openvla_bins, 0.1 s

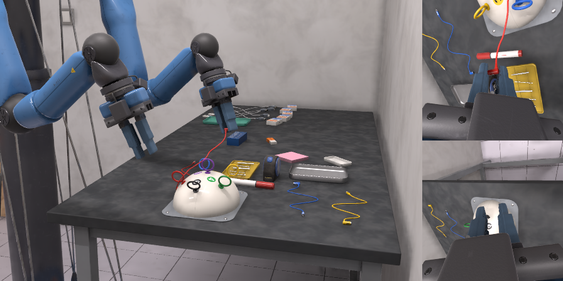R -138 20 1058, 39 91 11, -89 35 27, 20. L 46 -34 1323, 28 96 -6, -63 23 74, 16. Base. Camera 442, 0 -97 -24

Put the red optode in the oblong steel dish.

127 126 124 124 129 129 53 145 126 132 132 136 126 0 128 128 128
